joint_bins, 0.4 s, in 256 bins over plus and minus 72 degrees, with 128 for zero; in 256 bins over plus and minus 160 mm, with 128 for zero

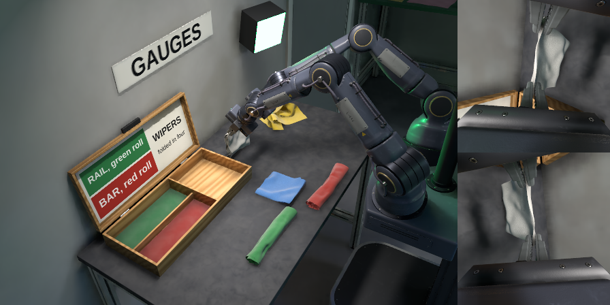R joints -14 61 12 68 -66 33 -27, 702 12 126, 61 12 -78, 79 -4 61, 6. L joints -25 55 -30 77 22 17 -101, 703 120 124, 61 -11 -79, -79 -4 -61, 4. Torso joints 492. Base. Camera -94 1193 1068, 48 -63 -62, -82 -56 -7

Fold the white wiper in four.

121 125 116 144 110 116 156 5 130 125 135 144 128 110 124 0 128 128 128 128
